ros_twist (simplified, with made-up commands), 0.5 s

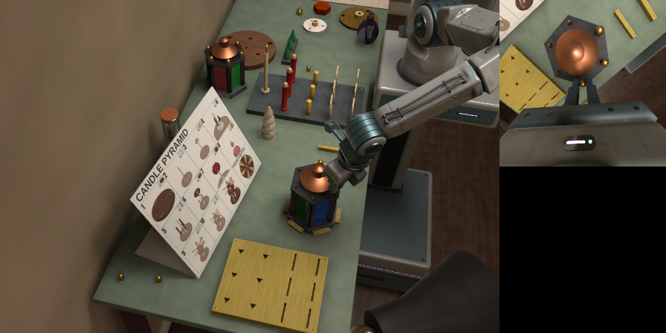R 528 -195 171, -13 -17 -98, -79 62 0, 13. Base. Camera 1329 -210 1145, -63 -16 -76, -24 97 0

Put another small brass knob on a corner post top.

twist: {linear: {x: -0.002, y: 0.003, z: -0.020}, angular: {x: 0.00, y: 0.00, z: 0.00}}
gripper: {position: 0.000}
cmd_vel: {linear: {x: 0.000, y: 0.000}, angular: {z: 0.000}}
